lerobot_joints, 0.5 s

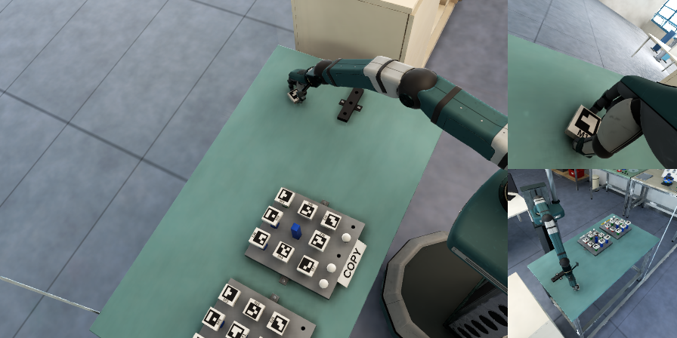R joints 1 82 46 14 16, 830 15 15, 5 16 -99, 97 -23 1, 26, tips 14 18 124, 15 74 125, 6 44 70. Torso joints 755. Base. Camera 101 644 1322, 42 -22 -88, -68 -72 -15
{"j1.pos": 0.6, "j2.pos": 81.6, "j3.pos": 45.5, "j4.pos": 14.3, "j5.pos": 15.8, "grip.pos": 27, "thumb_x.pos": 14.3, "thumb_y.pos": 17.5, "thumb_z.pos": 124.4, "index_x.pos": 15.0, "index_y.pos": 73.9, "index_z.pos": 125.3, "middle_x.pos": 6.3, "middle_y.pos": 43.7, "middle_z.pos": 70.4, "t1.pos": 754.9, "forward.pos": 0.0, "left.pos": 0.0, "turn_left.pos": 0.0}

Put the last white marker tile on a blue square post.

{"j1.pos": 1.7, "j2.pos": 78.2, "j3.pos": 61.6, "j4.pos": -9.1, "j5.pos": 48.8, "grip.pos": 12, "thumb_x.pos": 15.7, "thumb_y.pos": 26.4, "thumb_z.pos": 123.4, "index_x.pos": 15.7, "index_y.pos": 64.7, "index_z.pos": 124.2, "middle_x.pos": 6.4, "middle_y.pos": 43.8, "middle_z.pos": 65.0, "t1.pos": 754.7, "forward.pos": 0.0, "left.pos": 0.0, "turn_left.pos": 0.0}
